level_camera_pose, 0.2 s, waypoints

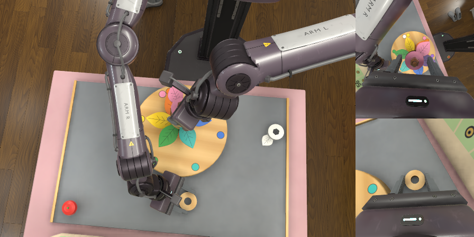R 33 1014 -11, 63 73 -26, -39 0 -92, 53. L 11 755 213, -29 94 20, 56 0 83, 68. Base. Camera 1044, 0 97 24, 100 0 0
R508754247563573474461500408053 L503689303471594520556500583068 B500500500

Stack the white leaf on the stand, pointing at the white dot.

R508752248563573474461500408043 L504688303472594519556500583068
